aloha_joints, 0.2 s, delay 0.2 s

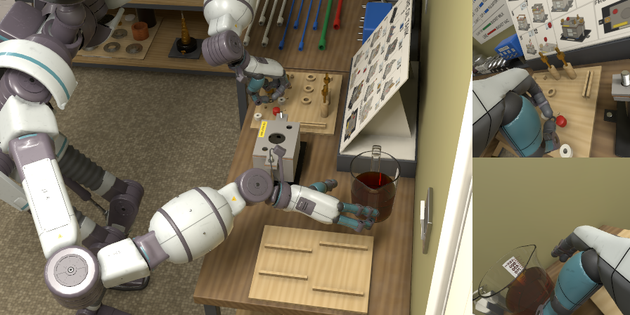R joints 82 56 -57 108 18 -46 129, 878 -229 941, 58 65 -50, 75 -67 0, 116, tips 22 -11 153, 30 126 155, 6 126 154. L joints 135 42 -112 131 59 -99 129, 617 148 915, 2 2 -100, -76 -65 -3, 0, tips 24 -43 133, 27 -72 136, 9 -55 84. Torso joints 378. Base. Camera 934 -1412 2238, -19 69 -70, 98 20 -7
[2.358, 0.734, -1.953, 2.288, 1.035, -1.721, 2.260, 0.00, 0.024, -0.043, 0.133, 0.027, -0.072, 0.136, 0.009, -0.055, 0.084, 1.430, 0.977, -1.003, 1.887, 0.323, -0.810, 2.245, 0.98, 0.022, -0.011, 0.153, 0.030, 0.126, 0.155, 0.006, 0.126, 0.154, 0.378, 0.000, 0.000, 0.000]

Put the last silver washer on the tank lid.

[2.395, 0.553, -1.844, 2.137, 1.182, -1.774, 2.243, 0.00, 0.025, -0.046, 0.132, 0.027, -0.069, 0.134, 0.009, -0.055, 0.084, 1.424, 0.977, -1.004, 1.884, 0.319, -0.804, 2.247, 0.98, 0.021, -0.010, 0.153, 0.030, 0.127, 0.155, 0.006, 0.127, 0.154, 0.381, 0.000, 0.000, 0.000]
